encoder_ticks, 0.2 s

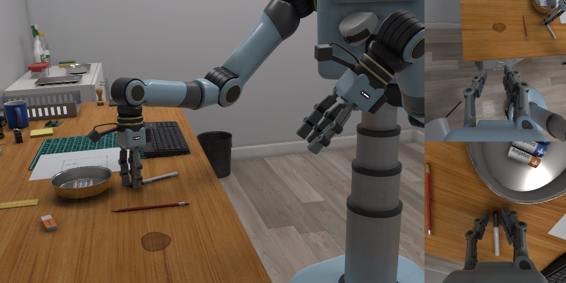R joints 40 23 65 21 -98 -166, 579 -432 11, 9 3 -100, -39 -92 -6, 28. L joints 46 -7 87 28 -104 146, 622 64 201, 30 -56 -77, -80 -59 12, 36. Torso joints 375. Camera 1383 397 463, -77 -56 -30, -57 82 -5
2505,2309,2785,2289,936,158,28,2567,1965,3043,2368,863,3709,36,375

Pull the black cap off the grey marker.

2501,2310,2785,2296,943,158,0,2568,1965,3042,2368,863,3709,36,375
